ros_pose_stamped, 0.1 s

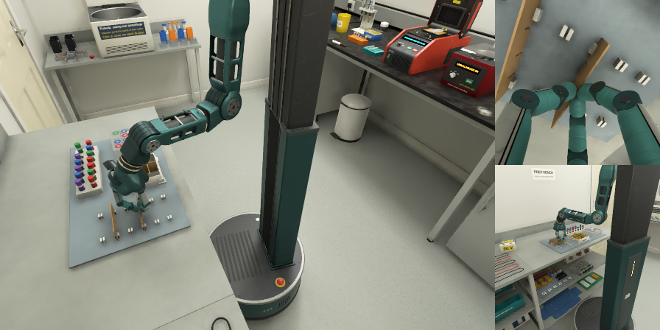R 406 167 53, 0 0 -100, -98 -18 0, 1, tips 0 -10 153, 7 4 152, -7 4 152. Base. Camera 238 793 705, -19 -73 -65, -97 25 0
pose: {position: {x: 0.4061, y: 0.1672, z: 0.0528}, orientation: {x: 0.767, y: -0.641, z: 0.000, w: 0.002}}
gripper: {position: 0.0007}
thumb: {thumb_x: 0.0000, thumb_y: -0.0103, thumb_z: 0.1527}
index: {index_x: 0.0069, index_y: 0.0040, index_z: 0.1515}
middle: {middle_x: -0.0067, middle_y: 0.0038, middle_z: 0.1521}
base: {forward: 0.0000, left: 0.0000, turn_left: 0.000}

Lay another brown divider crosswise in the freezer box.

pose: {position: {x: 0.4061, y: 0.1673, z: 0.0539}, orientation: {x: 0.767, y: -0.641, z: 0.000, w: 0.002}}
gripper: {position: 0.0000}
thumb: {thumb_x: 0.0000, thumb_y: 0.0042, thumb_z: 0.1449}
index: {index_x: -0.0066, index_y: -0.0041, index_z: 0.1425}
middle: {middle_x: 0.0073, middle_y: -0.0043, middle_z: 0.1424}
